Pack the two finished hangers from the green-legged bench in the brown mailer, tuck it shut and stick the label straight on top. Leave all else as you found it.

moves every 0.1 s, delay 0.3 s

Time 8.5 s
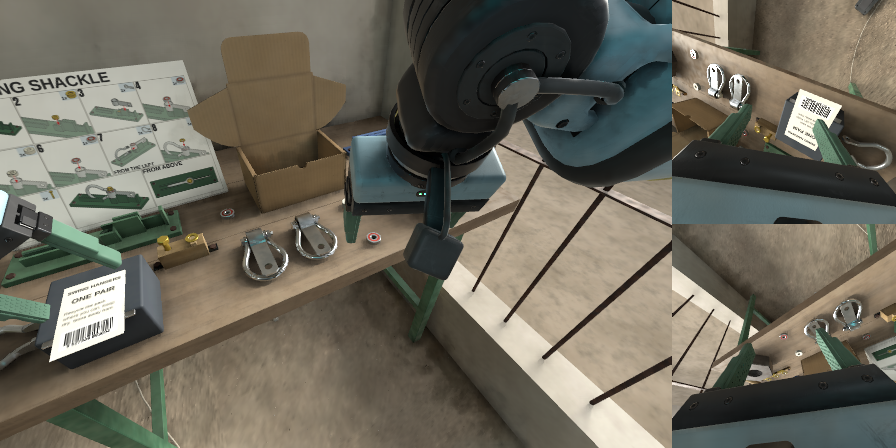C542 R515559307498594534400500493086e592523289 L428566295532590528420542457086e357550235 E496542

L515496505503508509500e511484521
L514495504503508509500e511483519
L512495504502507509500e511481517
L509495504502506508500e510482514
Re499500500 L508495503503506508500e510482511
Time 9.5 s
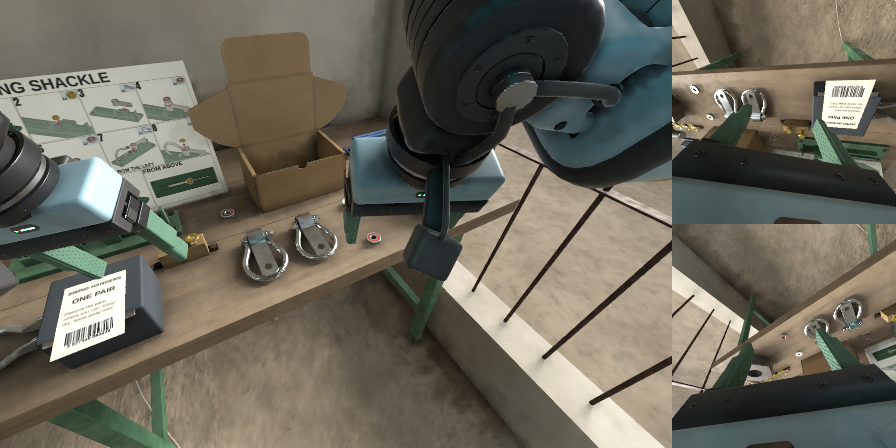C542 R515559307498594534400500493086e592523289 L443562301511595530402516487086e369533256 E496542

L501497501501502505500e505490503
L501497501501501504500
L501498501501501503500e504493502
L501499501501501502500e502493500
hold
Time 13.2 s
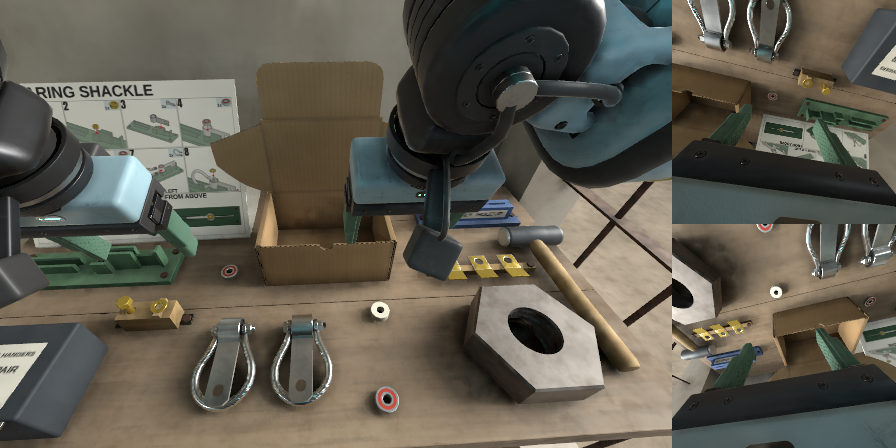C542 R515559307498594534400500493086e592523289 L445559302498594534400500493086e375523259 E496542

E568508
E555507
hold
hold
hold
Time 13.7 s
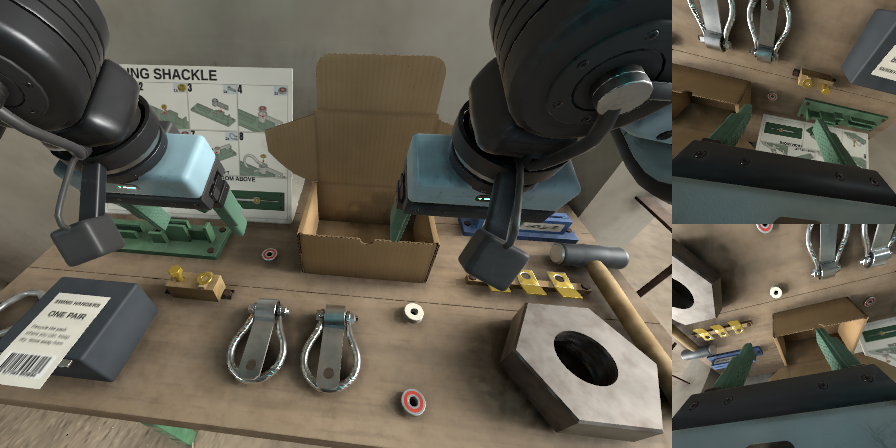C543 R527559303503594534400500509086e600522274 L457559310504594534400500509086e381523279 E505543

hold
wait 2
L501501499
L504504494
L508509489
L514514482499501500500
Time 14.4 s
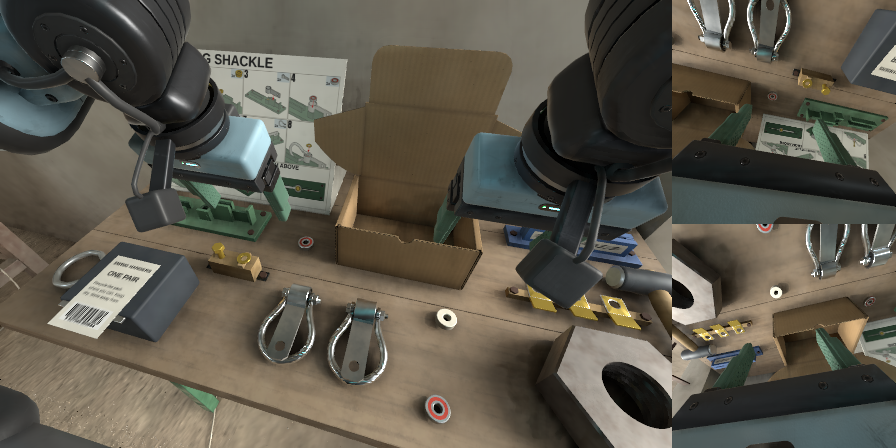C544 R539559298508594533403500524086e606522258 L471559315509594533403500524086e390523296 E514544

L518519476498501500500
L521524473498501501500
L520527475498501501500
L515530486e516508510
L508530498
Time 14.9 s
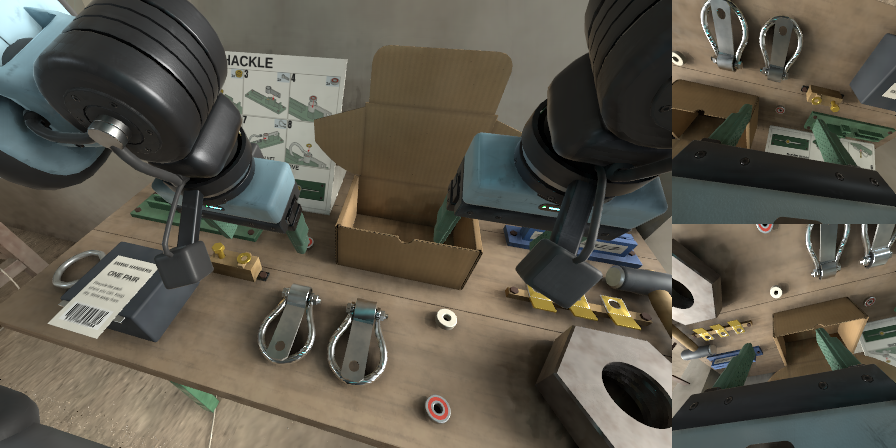C544 R539559298508594533403500524086e606522258 L477566306508595532403500525086e396523299 E514544

L503523503
L502515504
L501507502500501500500
L500502501
hold
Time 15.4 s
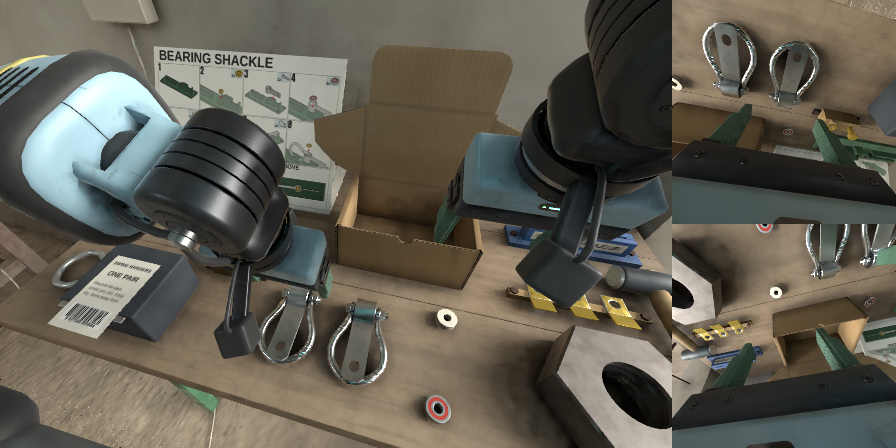C544 R539559298508594533403500524086e606522258 L483580302508595530403500525086e404528304 E514544

hold
hold
hold
L500507502
L499516505
L499524508
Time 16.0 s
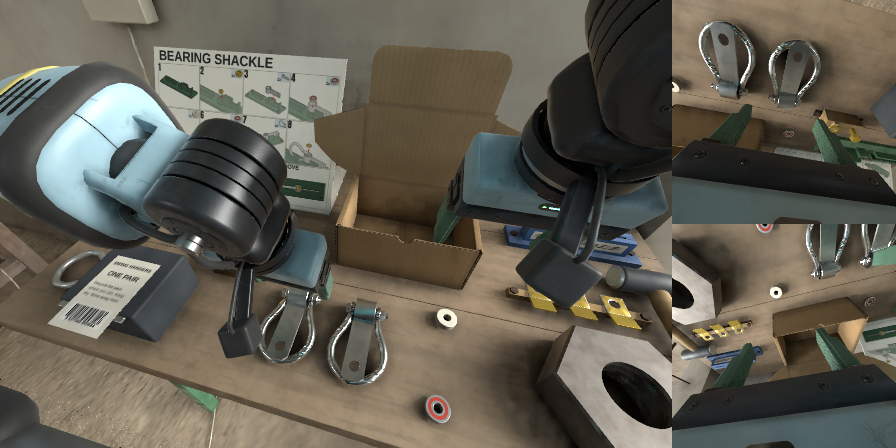C544 R539559298508594533403500524086e606522258 L483581303508595530403500526086e404530304 E514544

L499530510
L500530510
L501526508e501512501
L501520506
L501514504
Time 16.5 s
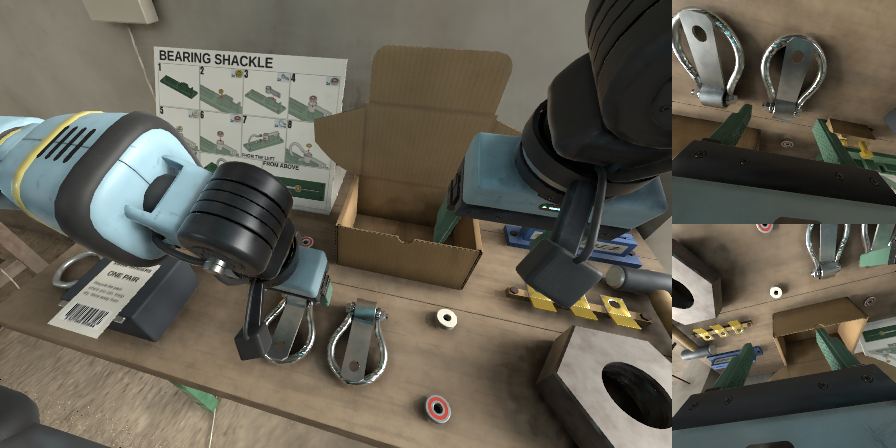C544 R539559298508594533403500524086e606522258 L483593307508595530403500526086e403536305 E514544

L501507502
hold
hold
hold
L500500500500500500460
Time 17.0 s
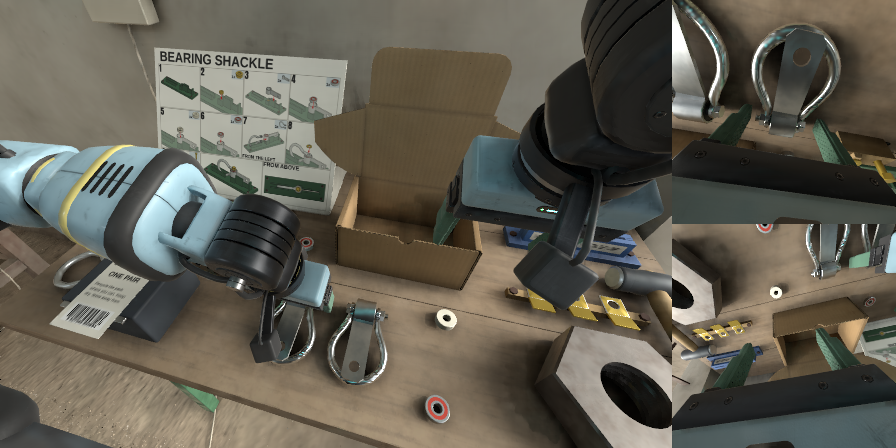C544 R539559298508594533403500524086e606522258 L483602310508595530403500526086e404541305 E514544

L500500500500500500460
L500500500500500500460
L500500500500500500460
L500500500500500500490
L500500500500500500490
L500495500500500500490
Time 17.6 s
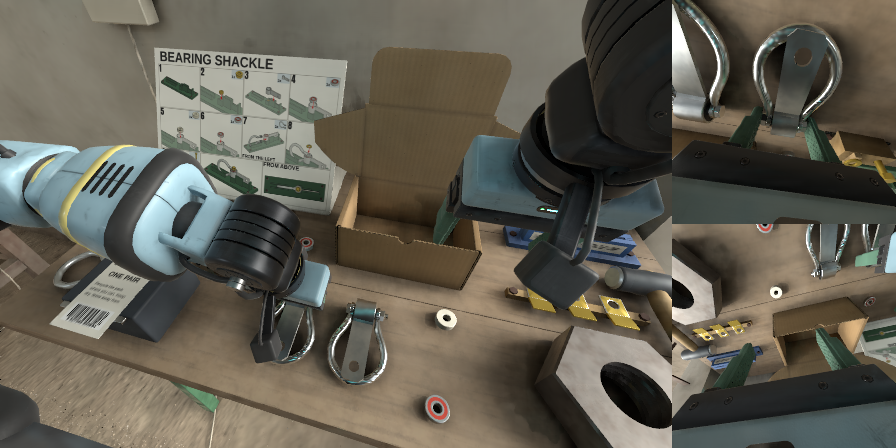C544 R539559298508594533403500524086e606522258 L483602310508595530403500526058e404541305 E514544

L500486502
L501473505
L502460506
L502453507
L502450508500499500500e501472496
L507453513
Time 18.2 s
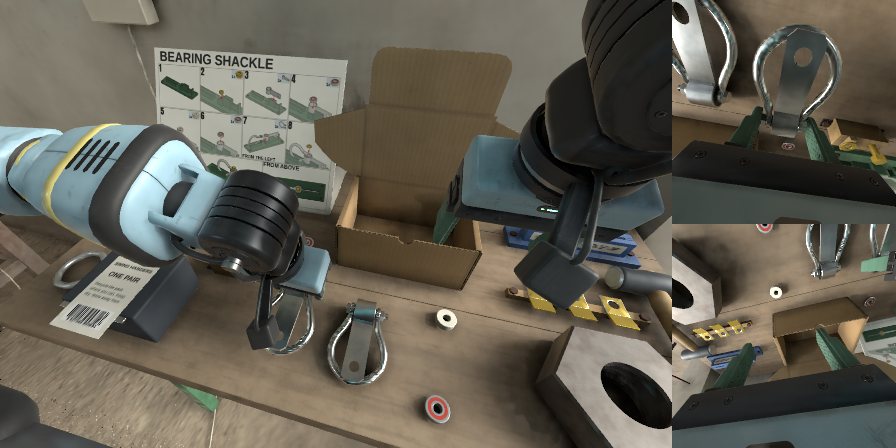C544 R539559298508594533403500524086e606522258 L484594311508595530403500526058e404538305 E514544

L515458520500500501500
L523470528500501502500
L530485534501502502500
R495503499 L533496536501502502500
R485507497 L534500537501501502500
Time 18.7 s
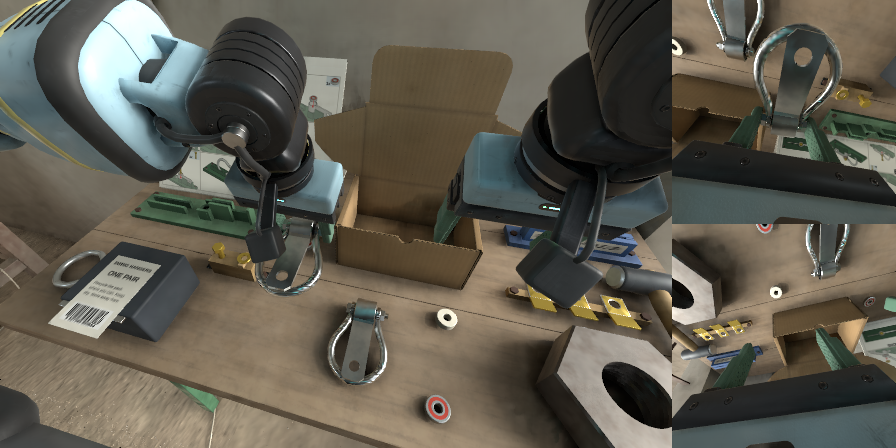C544 R539558298508594533403500524086e606522258 L489568318507595530403499526058e407525304 E514544

R473512495499500500500 L535501538501501502500e541499505
R462517493 L535502538501502502500e543500503
R454520492499500500500 L534501536502502501500e542501501
R451521491498501500500 L530501533502502501500
R457525494 L525500527501501501500
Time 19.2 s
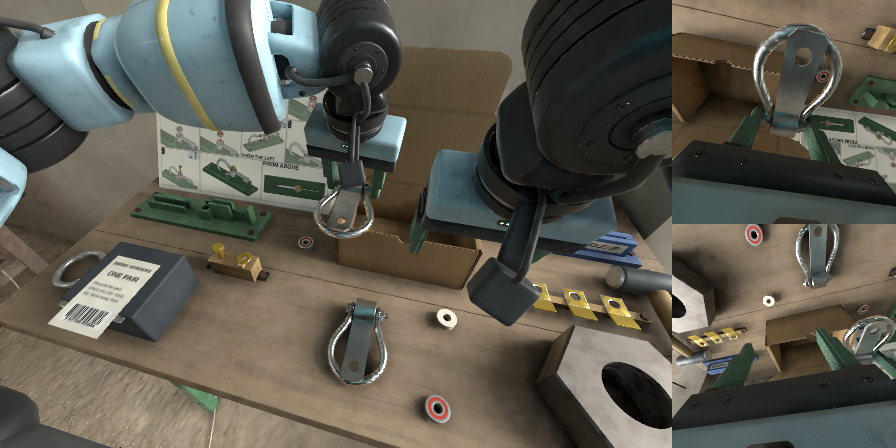C544 R530562297508594532403500524086e602522261 L507566338505595530404496529058e427524308 E514544

R471533500499500501500 L518501519501501501500
R485533504 L511500511
R495526505 L504500505
R499516504
hold
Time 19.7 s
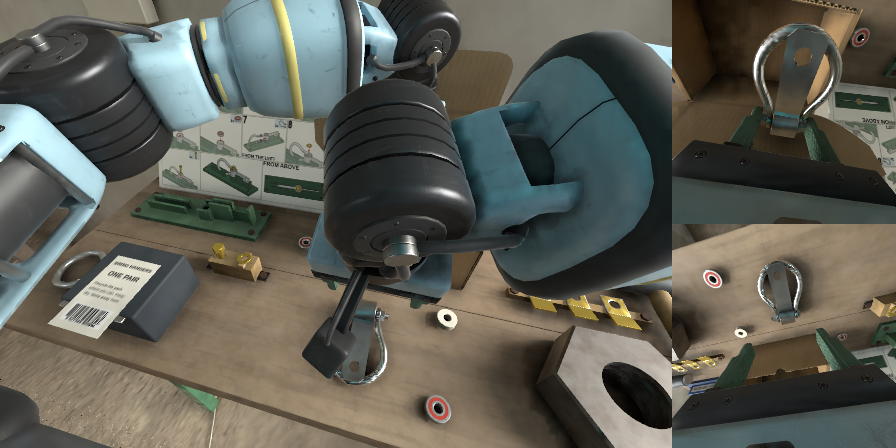C544 R509577295508595530403501525086e582526273 L521567352504595531405494531058e447525307 E514544

hold
hold
hold
R501507503 L502508497
R501516506 L504519495499500501500
R502525508 L504531495498500501500
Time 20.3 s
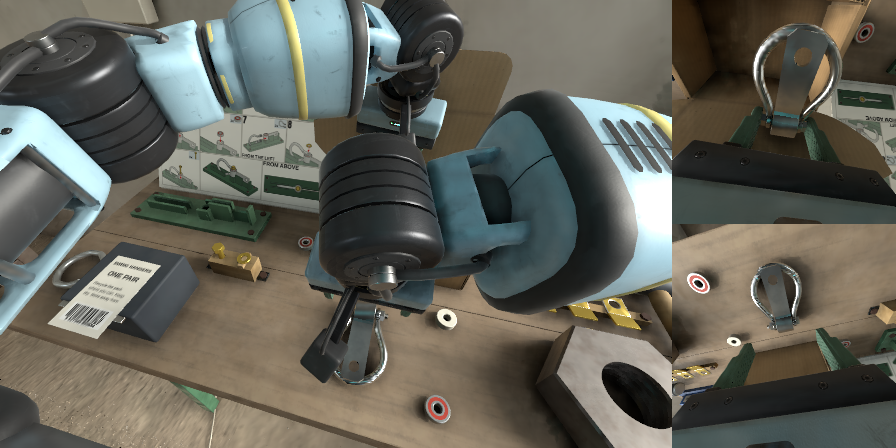C544 R508583296508595530403500525086e581531274 L521567353504595532405493531058e448525307 E514544

R502530510 L502538496
R502531510 L499541496497500501500
R502527508 L498539497496500501500
R502520506 L500533497496500501500
R501514504 L500528496496500501500
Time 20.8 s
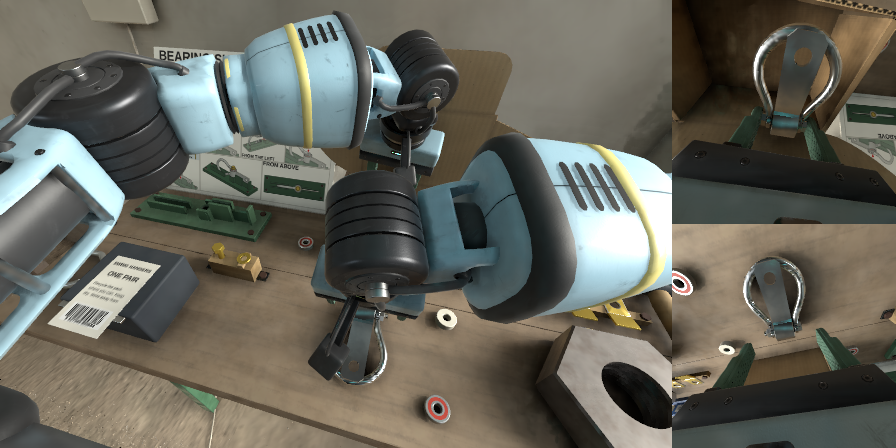C544 R509593299508595530403500525086e581537275 L523580351503595530405493531058e449531308 E514544

R500507502 L499522496496500501500
L499516498497500501500
R500500500 L500508499498500501500
L500502499
hold
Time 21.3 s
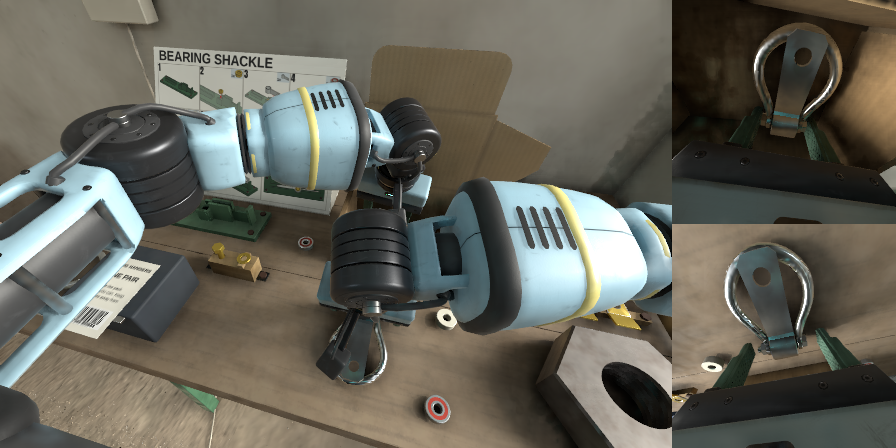C544 R510603302508595530403500525086e582543275 L522597350501597524405493531058e450541309 E514544

hold
hold
R500500500500500500460 L500503499499500500511
R500500500500500500460
R500500500500500500460 L500501500
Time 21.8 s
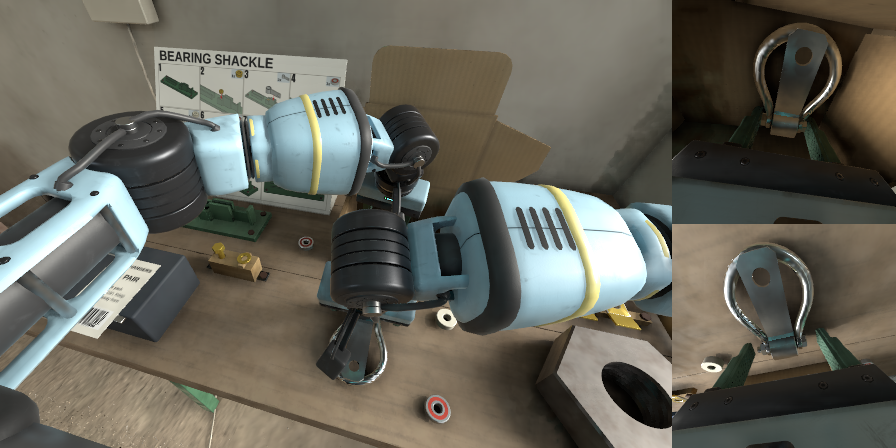C544 R510603303508595530403500525086e582543275 L522600350501597522405493531058e451542309 E514544

R500500500500500500460
R500500500500500500490
R500500500500500500490
R500500500500500500490 L500498500
L500490499
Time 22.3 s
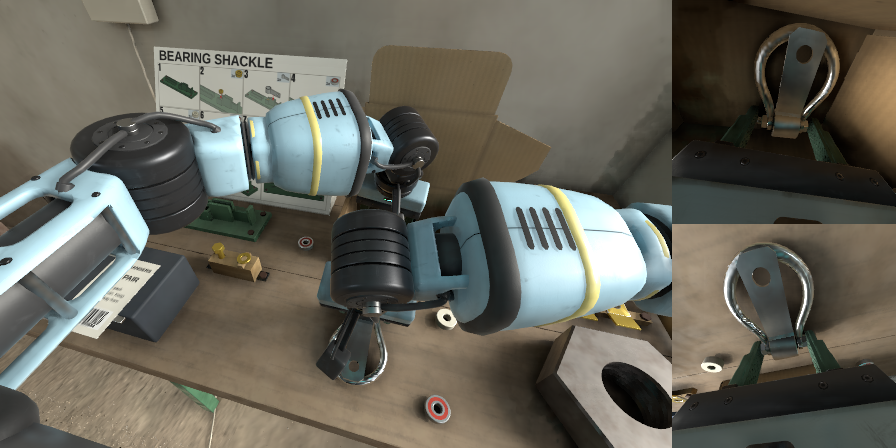C544 R510603303508595530403500525058e582543275 L522600350501598522405494531069e451542309 E514544

L500479498
L499465497
R500498500 L498456496500499500500
R500490501 L496450495499497500500
R501480502 L492450495498494499500
R501467504 L487459496496490497500
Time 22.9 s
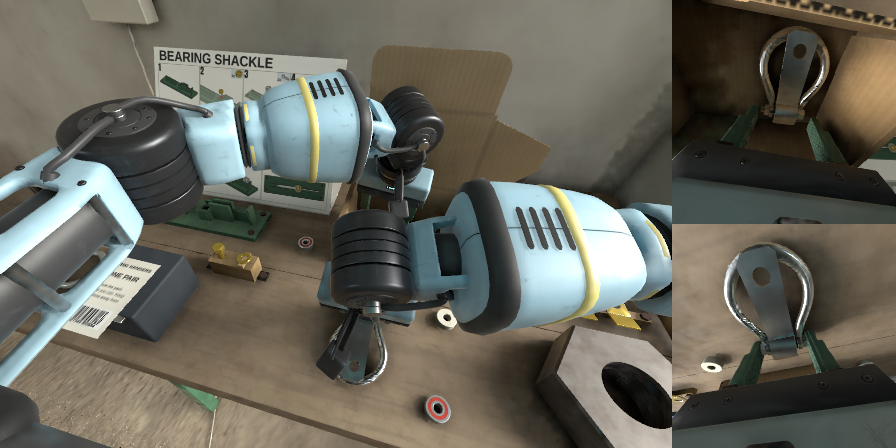C544 R510603302508595530403500525058e582543275 L522591349501598522405494532069e450538308 E514544

R501457506 L482468497494485496500
R501452507 L478473497492481495500
R503452508 L476472497490478494500
R508455514e503473494 L475472497490477493500
R515462522500499499500e505480494 L475472498490477493500
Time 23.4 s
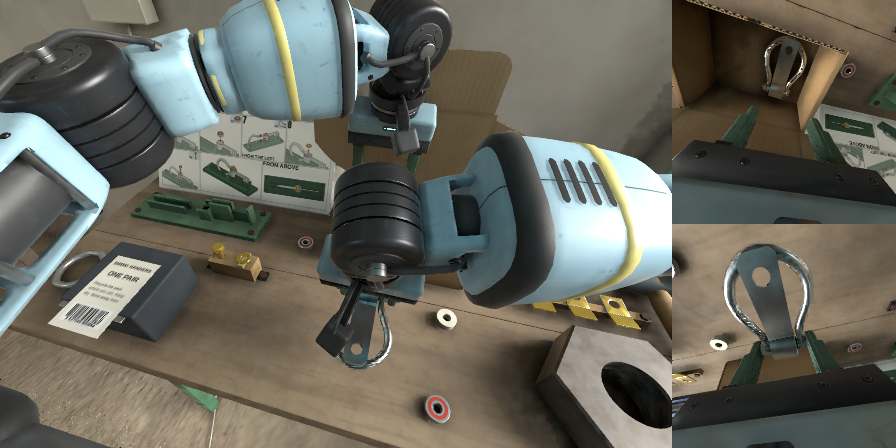C544 R510590304508595530403500525058e582536274 L516568346502599516401499517069e445526308 E514544

R523475530e508491495 L475474499490477493500
R528489536500498498500e509498496 L477477502490477494500
R531497539500498498500e510501496 L479483506490477494500
R531499538500498498500 L480488510490477493500e485497499
R531500539500498498500 L481492514490476493500
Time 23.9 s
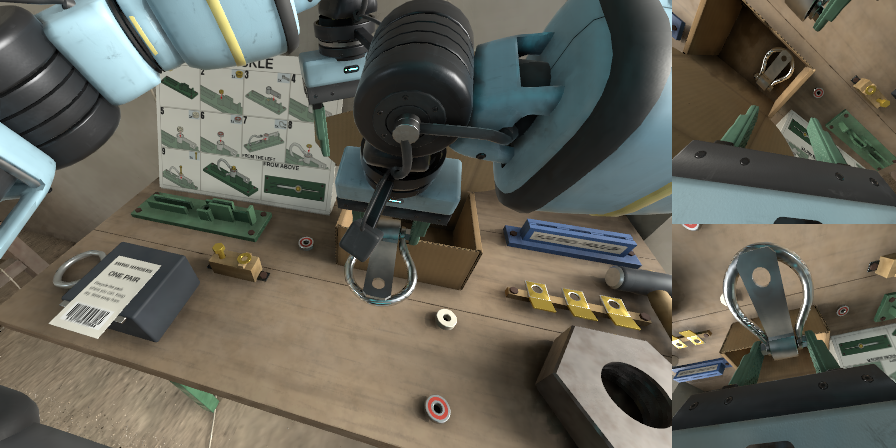C544 R517569314508595530403501524058e584525272 L503552345511599500404511474069e434522308 E514544

R531500538500498498500 L483495517490477493500
R529501536500498498500 L483497518490477493500
R526501532 L483498519491477494500
R518500523500499499500 L485499519491477494500
R511499514500499499500 L488500520491477494500
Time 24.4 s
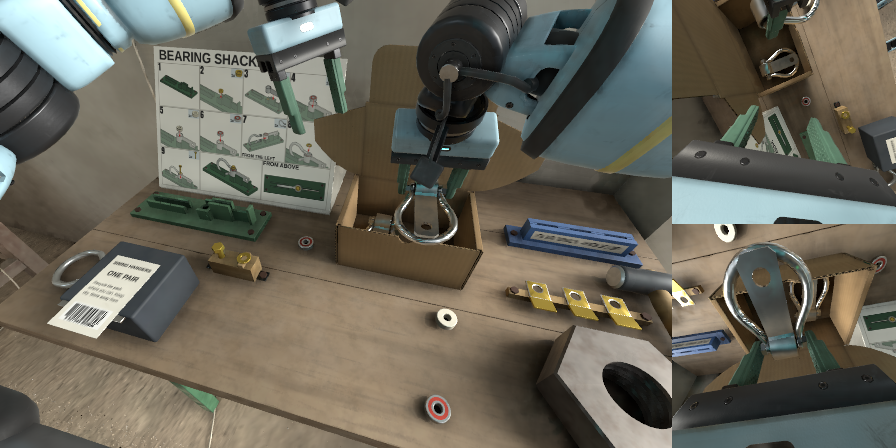C544 R534568336511595530402505520058e587526271 L492545351527596489427512433069e426521307 E514544

R505499507 L495505520492480494500
L502510519493484495500
L504510515495488496500
L503506510497492498500
L502503505499496499500
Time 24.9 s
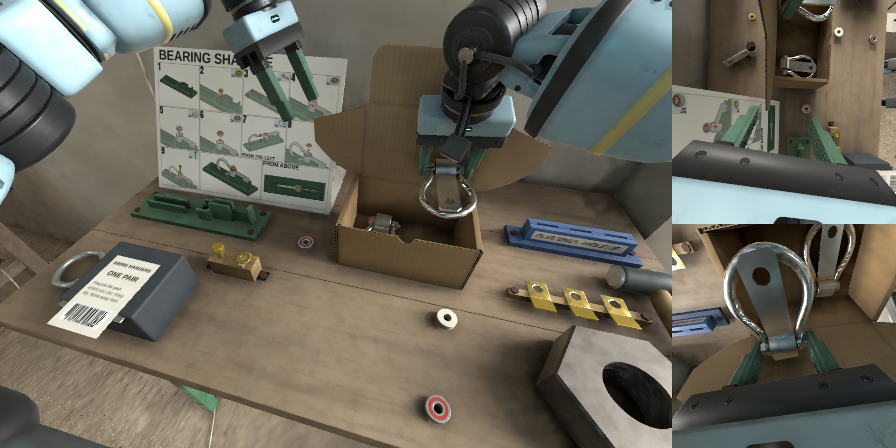C544 R543569347512595530402507518058e586527272 L485545362543589487462504407069e424524308 E514544

hold
hold
hold
R499509499
R498520499499501500500
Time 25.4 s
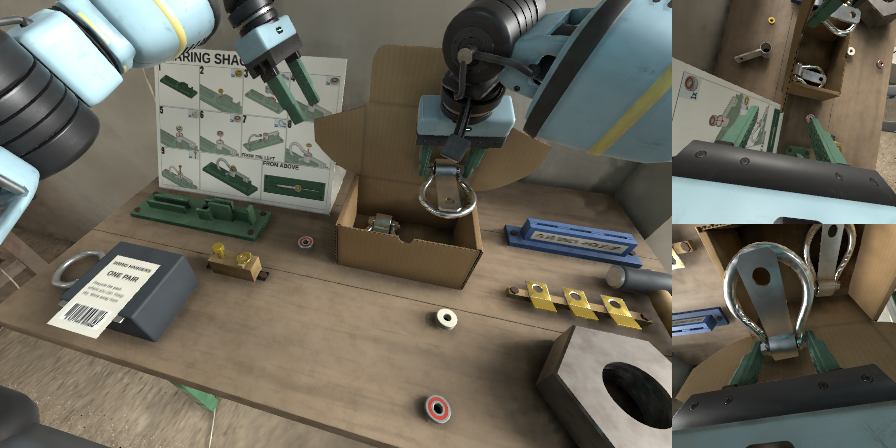C544 R543569347512595530402507518058e586527272 L487548367548587488475500403069e427526308 E514544

R499532498498501500500
R499539498497500501500
R499541498497500501500
R499539498497500501500
R499535497496500500500
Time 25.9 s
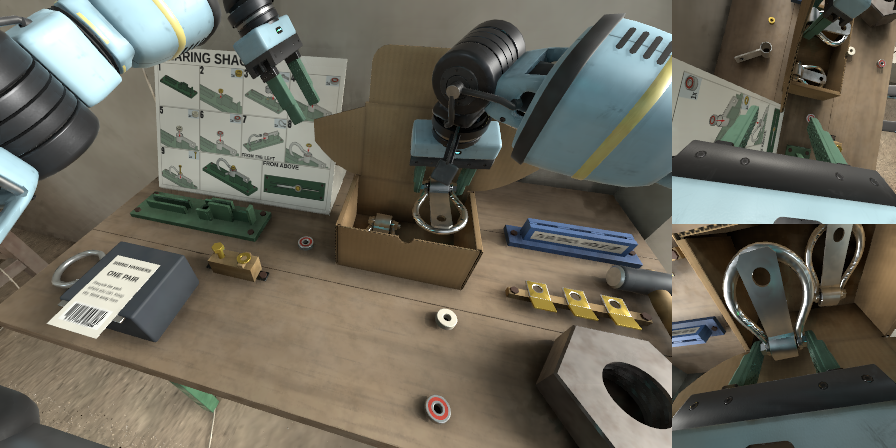C544 R543580346512595528402507519058e586531272 L487548367548587488475500403069e427526308 E514544

R500529497495501501500
R499522497496501501500
R499516498497500500500
R500508499498500500500
R500502499
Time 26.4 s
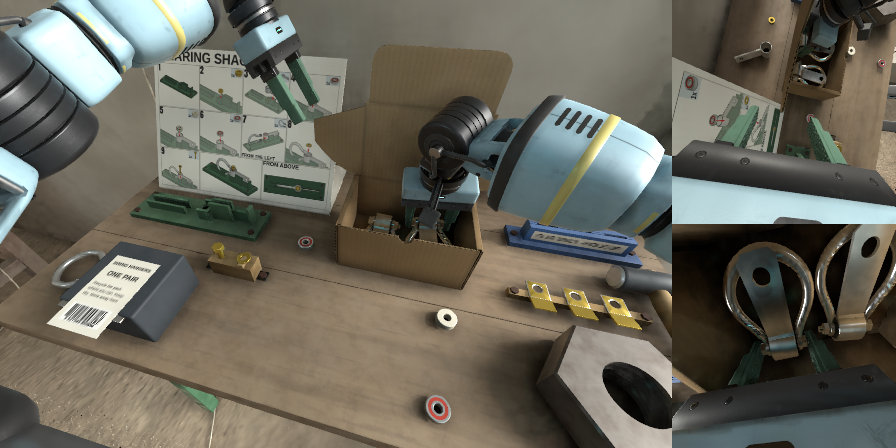C544 R543599345511597521402507519058e585542273 L487548367548587488475500403069e427526308 E514544

hold
hold
R500502500499500500511
hold
hold
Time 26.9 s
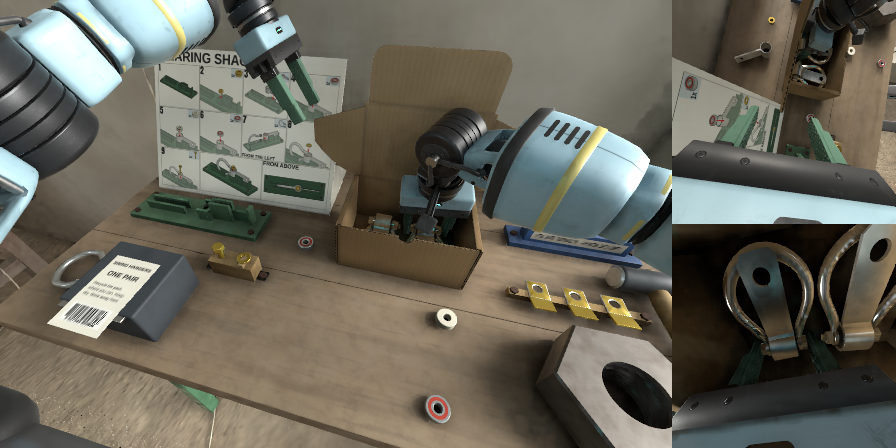C544 R542602345511597520402507519058e585544274 L487548367548587488475500403069e427526308 E514544

hold
R500495499
R500485498
R500472497
R499459495
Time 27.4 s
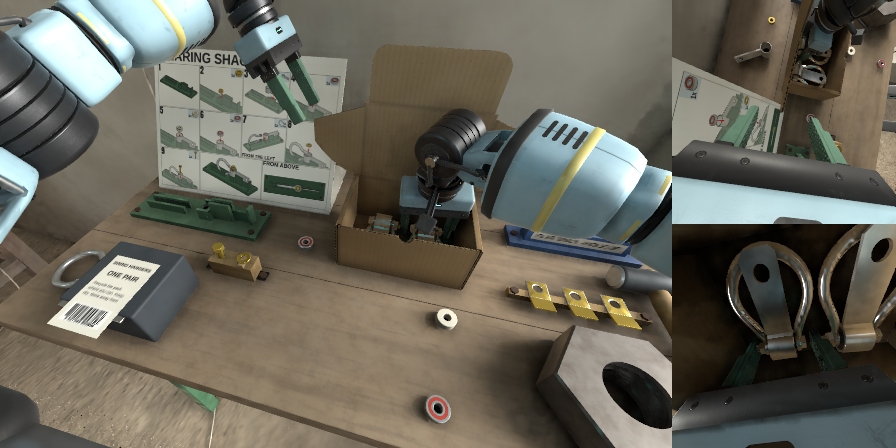C544 R542603345511598519402507519069e584545274 L487548367548587488475500403069e427526308 E514544

R499452493500501501500
R502449492499503502500
R506455491498507503500
R511464489497513505500
R515470487495517508500
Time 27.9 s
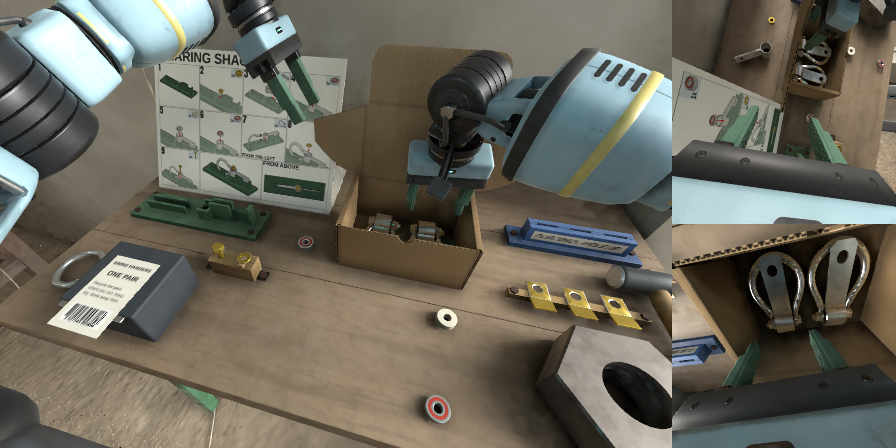C544 R542583342510598519402506520069e586536273 L487548367548587488475500403069e427526308 E514544

R518472486495520510500 L500500500
R521472485494522511500
R521471485494523511500
R521472486494523511500
R520476488494523511500
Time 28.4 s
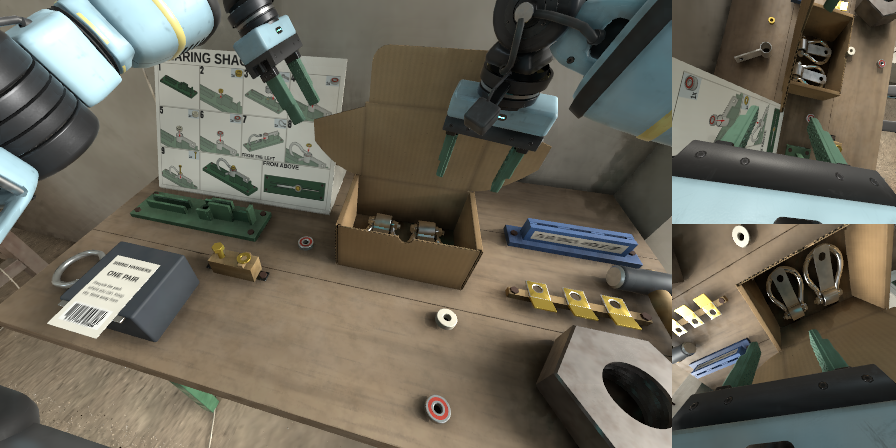C544 R549566336502599511410497544069e591527269 L487548367548587488475500403069e427526308 E514544

R521480492494523511500
R522485498494523510500
R523490502494523510500
R523493505495523511500
R523496507495522511500e508500495
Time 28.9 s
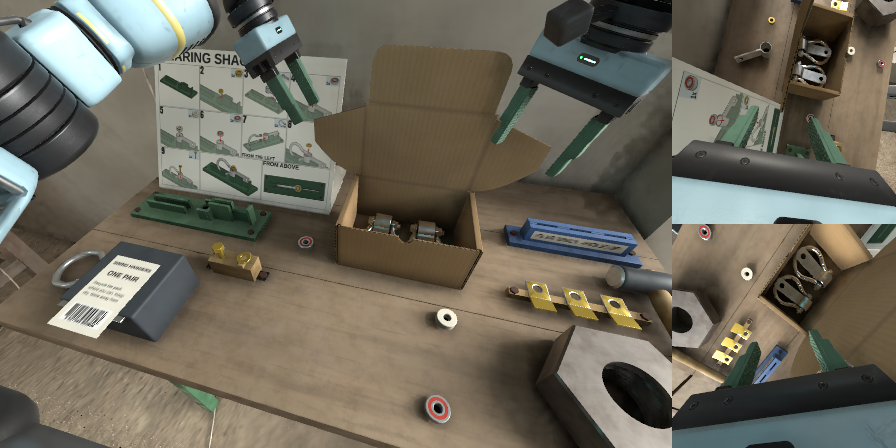C544 R561551329483598503444487582069e601524263 L487548367548587488475500403069e427526308 E514544

R523496508494522511500
R523497510494523511500
R522500511495523510500
R518503514495522510500
R511507518496519509500
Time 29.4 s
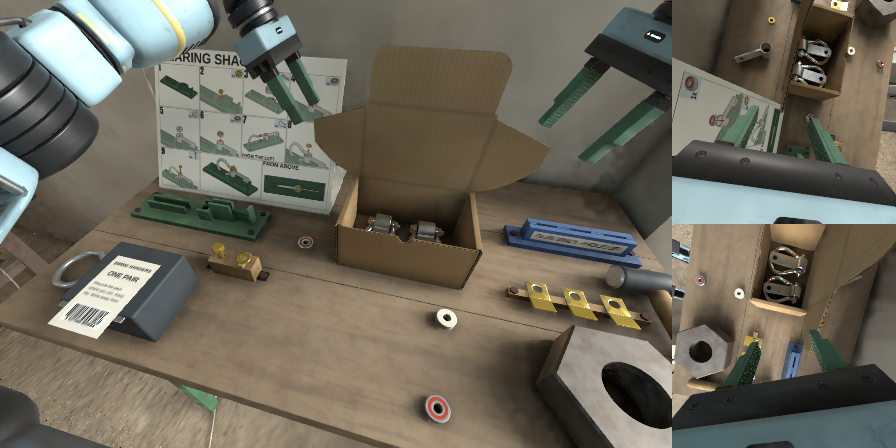C544 R574547333464593504487490599069e605525260 L487549367548587488475500403069e427526308 E514544

R505510518497514507500
R503508514498509504500
R502505508499506502500
hold
hold
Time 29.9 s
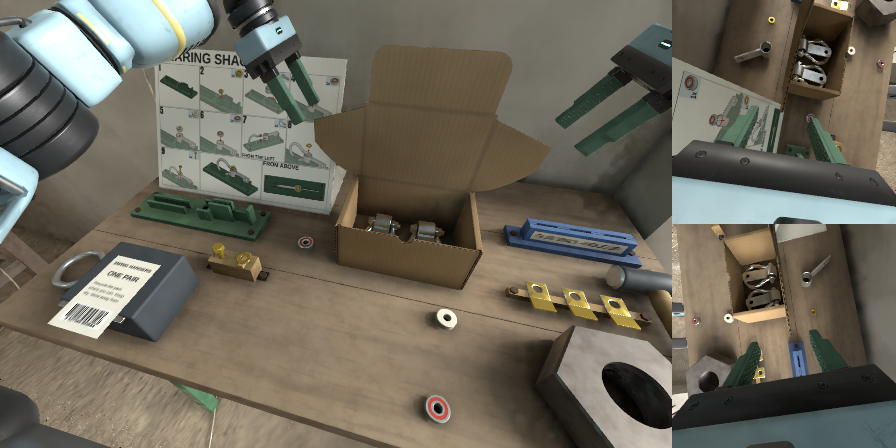C544 R581551341452587512522499598069e604527261 L487549367548587488475500403069e427526308 E514544

R500500500
hold
hold
hold
R500500501
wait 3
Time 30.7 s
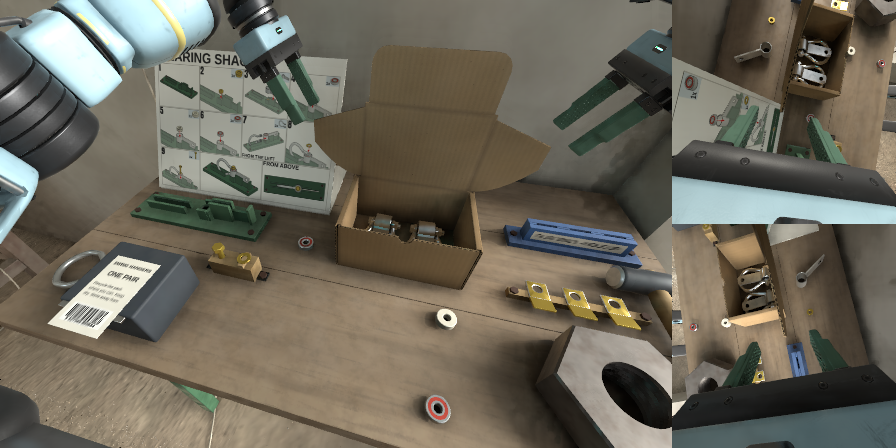C544 R581551342452587513526500597069e603528262 L487549367548587488475500403069e427526308 E514544

R496507502500500500466 L504507500500500500466
R491515504 L508515499
R487523504 L511522498
R486525504 L513524497
R488521503 L512521497
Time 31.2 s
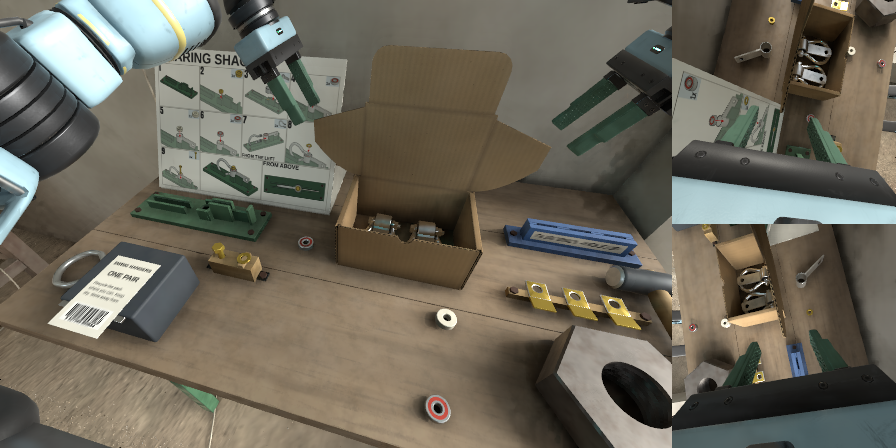C544 R581552343452587513526500597062e603528263 L487550367548587488475500403067e427527309 E514544

R492515502 L508514498
R496508501 L504507498500501500500
hold
hold
hold
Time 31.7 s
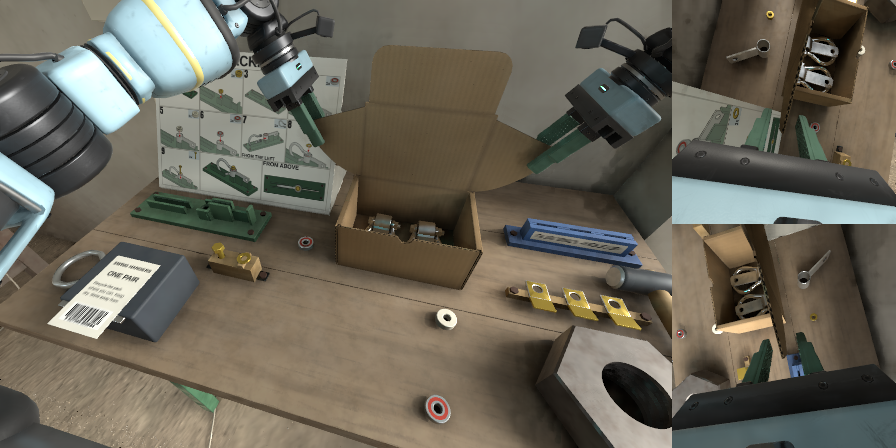C544 R574564345452587513526500597035e604535263 L493560365548587488475500403035e427533309 E514544

R500500500500500500465 L500500501500500500465
hold
L500500500
hold
hold
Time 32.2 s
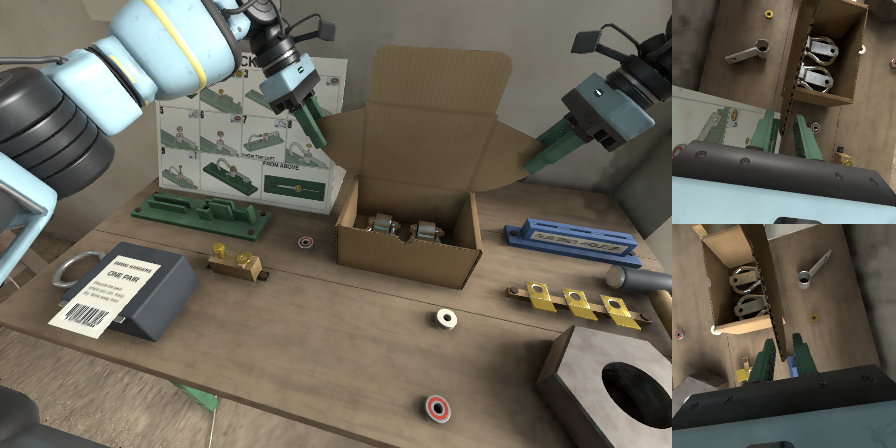C544 R574564345452587513526500597018e604535263 L493561365548587487474500403021e427533310 E514544

hold
R500500499500502500500 L500500498500498500500
R499500497500506500500 L500500496500494500500
R498500494500512500500 L499500494500490500500
R497500492500516500500 L499500491501486499500
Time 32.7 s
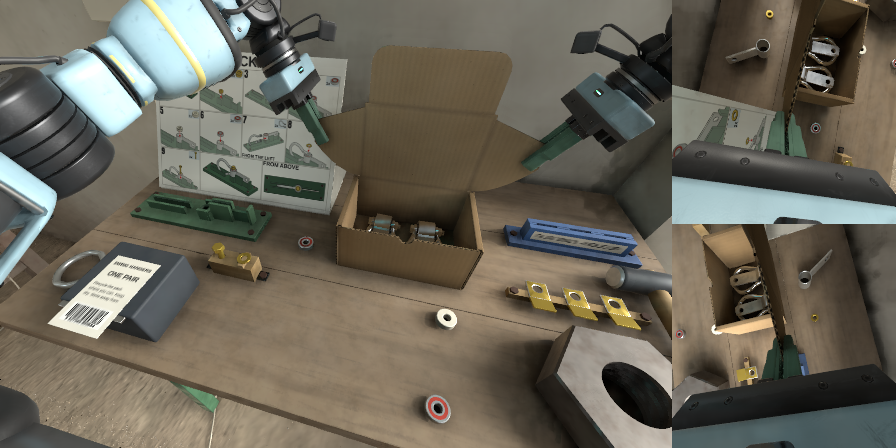C544 R574564345452587512525500597002e604535263 L493561365548587488475500403002e427533310 E514544

R496500491501517500500 L500500489501484499500
R495500490500518500500 L501500489501483499500e474495494
R495500490500519500500e517497482 L501499489501482499500e477495492
R494500491501519501500e515495483 L502499488501482499500e479496494
R493500491501518501500 L503499488501482498500e483496494
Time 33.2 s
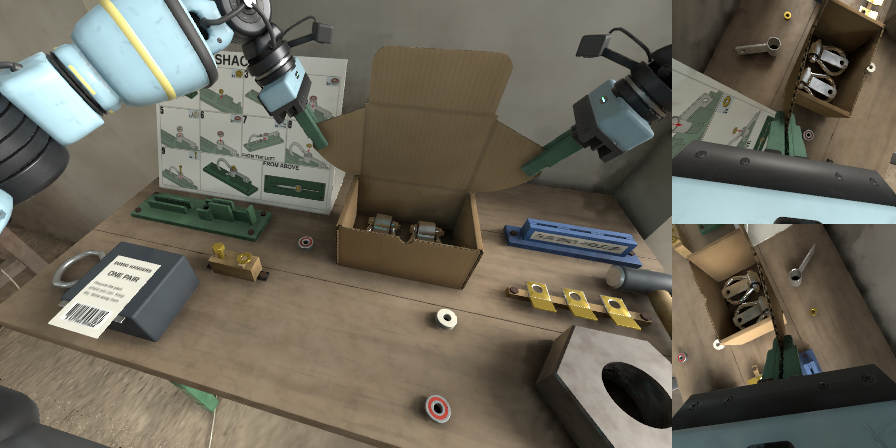C544 R572564341457587525549499587002e613537256 L493561361550587501500501400002e415534308 E514544

R493500492501518501500 L503499489502483498500e486493494
R492500492501518501500 L504499489502483498500e489494495
R491500492501518501500 L505499489502483498500
R491501493501518501500 L506499490502483498500
R490502494502518501500 L506499490503483498500
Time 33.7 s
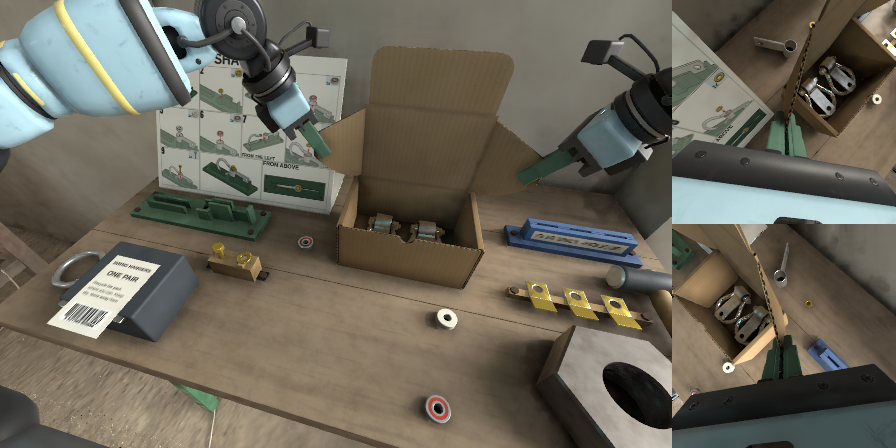C544 R569564336467586539573497568002e620536247 L494561355548586517531502405002e405530304 E514544

R490501494502518501500 L506499490503483497500
R490502495502518501500 L507499491503483497500
R490503496502518501500 L508500491503483497500
R490503496503517501500 L508500492504483497500e508491501
R490502496503517501500 L508500492504483497500e511492502
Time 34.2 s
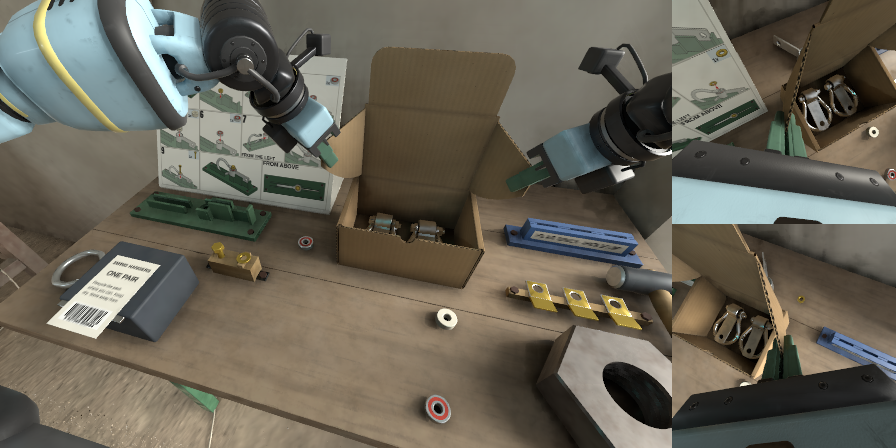C544 R564565332484583553593495535002e622533245 L496562349540584537564504423002e403527303 E514544

R489503497503518501500 L508500492504483496500e514494503
R489503498503517502500 L509500493504483496500e514493503
R489504498503517502500 L509500494504483496500
R489504499504517502500 L510501494504483496500
R489505499504517502500e484496515 L509502495505483495500
